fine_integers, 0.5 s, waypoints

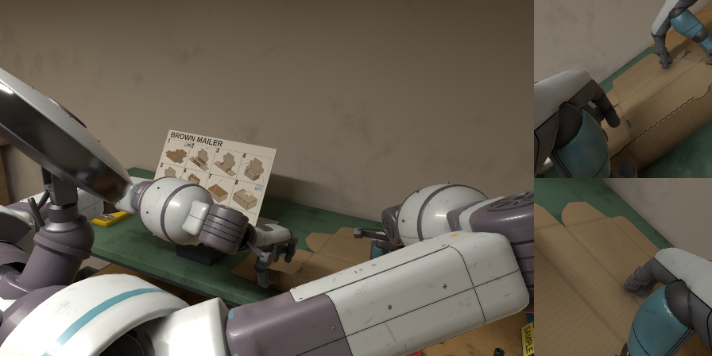R 850 -227 860, 2 1 -100, 89 45 3, 119, tips 22 -13 151, 30 130 154, 6 133 154. L 666 -40 900, 31 0 -95, -95 1 -31, 32, tips 23 -22 137, 24 -95 139, 8 -54 93. Base. Camera -108 -528 1470, 77 53 -34, 58 -82 3
85003,-22686,86004,16387,26609,303,11900,2184,-1257,15123,2993,12962,15359,623,13322,15401,66639,-3974,90004,-20372,20652,-3311,3243,2347,-2171,13728,2357,-9479,13891,819,-5429,9313,0,0,0

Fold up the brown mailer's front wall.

85043,-23232,84606,16562,26637,44,10756,1880,-688,15222,2996,12954,15362,294,12304,15612,67037,-4187,89686,-20382,20665,-3272,3257,2363,-2177,13723,2354,-9482,13886,820,-5430,9324,9,-9,-2
